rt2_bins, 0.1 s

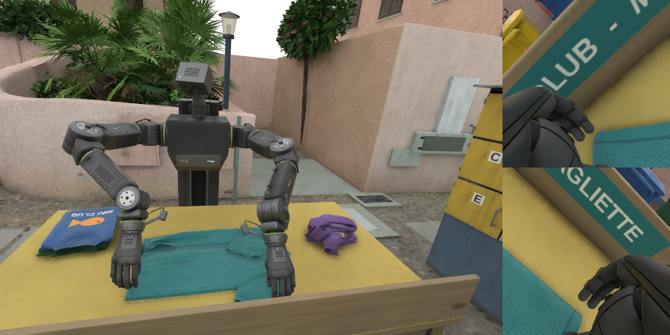R 656 -159 828, 1 0 -100, 100 1 1, 34, tips 13 16 104, 18 62 105, 4 63 105, -11 63 102, -23 65 91. L 742 190 828, 2 0 -100, -100 -1 -2, 34, tips 13 -16 104, 17 -63 105, 3 -63 105, -11 -63 102, -23 -65 91. Base. Camera 1211 4 1329, -92 21 -32, 19 98 7

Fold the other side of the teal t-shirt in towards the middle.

0 128 128 124 128 128 128 147 128 128 128 128 128 128 128 128 128 128 128 128 128 128 128 128 127 125 128 128 128 147 128 128 128 128 128 128 128 128 128 128 128 128 128 128 128 128 128 128
